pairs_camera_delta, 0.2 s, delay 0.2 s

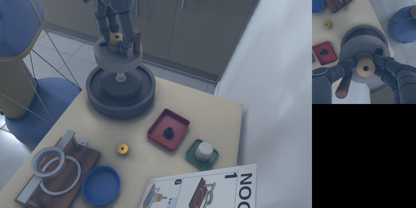R -105 -175 557, -8 60 80, -58 -68 45, 40, tips 0 -31 176, 15 31 178, -15 32 178. Camera 577, 8 -60 -80

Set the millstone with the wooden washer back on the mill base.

position x=-2 y=+20 z=+28 grip=-15 thumb thumb_x=+0 thumb_y=+30 thumb_z=-12 index index_x=+0 index_y=-25 index_z=-8 middle middle_x=+0 middle_y=-25 middle_z=-8
